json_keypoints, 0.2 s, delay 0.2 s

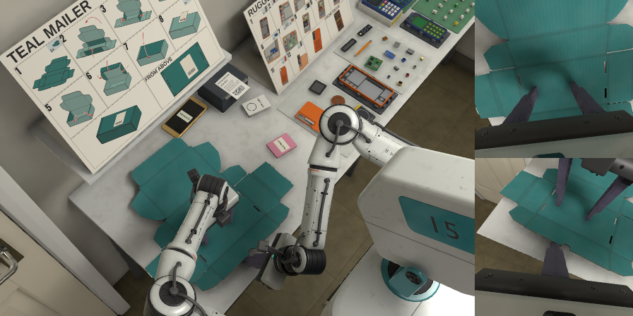R 365 77 837, 52 16 -84, 29 -96 0, 0. L 490 71 838, 0 0 -100, -6 -100 0, 80. Base. Camera 134 371 2100, 32 -35 -88, -73 -68 0
{"right": {"points": [302.7, 58.8, 938.2, 361.9, 87.0, 837.2, 367.6, 67.9, 837.2]}, "left": {"points": [489.5, 71.4, 957.8, 487.0, 21.5, 837.8, 492.6, 121.0, 837.7]}, "base": [0.0, 0.0, 0.000]}

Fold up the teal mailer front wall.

{"right": {"points": [314.8, 55.3, 957.8, 383.6, 85.7, 863.8, 389.3, 66.5, 863.8]}, "left": {"points": [488.2, 71.4, 951.3, 484.7, 21.5, 831.5, 490.9, 120.9, 831.2]}, "base": [-0.1, 0.0, 0.000]}
